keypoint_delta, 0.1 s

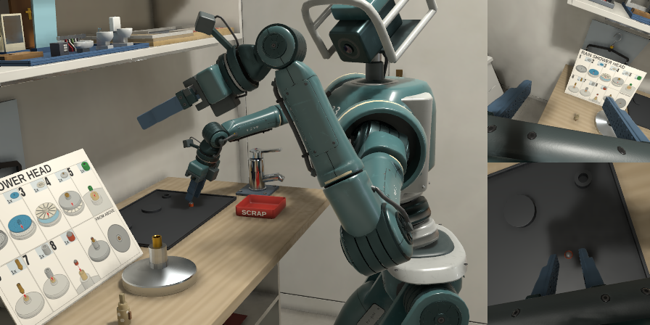R -176 563 1803, -38 91 19, 45 1 89, 32. L -130 160 945, -87 44 23, 25 -3 97, 110. Base. Camera 606, -1 25 97, 100 4 0

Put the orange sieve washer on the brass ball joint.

R495514502501500504497500496 L500500500 B500500500
